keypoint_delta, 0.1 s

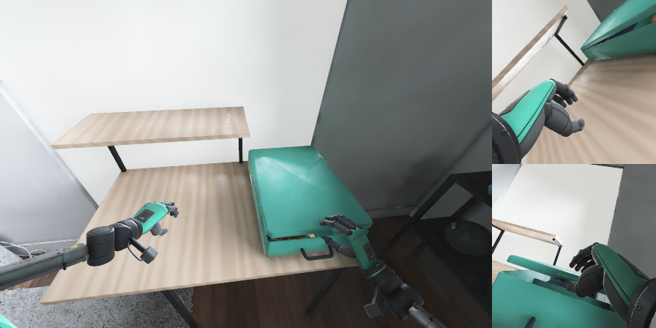R 241 520 321, -59 41 70, -4 -88 48, 27, tips 15 26 125, 21 68 126, 4 68 126, -13 69 121, -27 70 109. L -256 540 362, 6 93 36, -35 36 -86, 40, tips 15 -19 124, 21 -74 125, 4 -75 125, -13 -74 122, -28 -77 109. Base. Head 6 37. Camera 675, 0 63 78, 100 0 0

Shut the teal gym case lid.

R499506498500495503500502498t503503499i500501500m500500500r500499500l500500500 L500500500498501496501498504t500500500r500500500l500500500 B500500500 E500501
